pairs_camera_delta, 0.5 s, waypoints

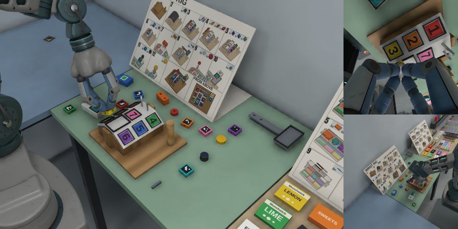R -178 -29 959, 26 87 42, 81 4 -59, 11, tips 0 -14 157, 15 0 156, 0 15 156, -15 0 156. Base. Camera 747, -1 -74 -67

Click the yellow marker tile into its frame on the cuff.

position x=-23 y=+5 z=+39 rotation rx=-3.4 ry=+20.0 rz=-0.7 grip=-11 thumb thumb_x=+0 thumb_y=+7 thumb_z=-3 index index_x=-10 index_y=+0 index_z=-5 middle middle_x=+0 middle_y=-10 middle_z=-5 ring ring_x=+10 ring_y=+0 ring_z=-5 | base forward=+0 left=+0 turn_left=+0.0
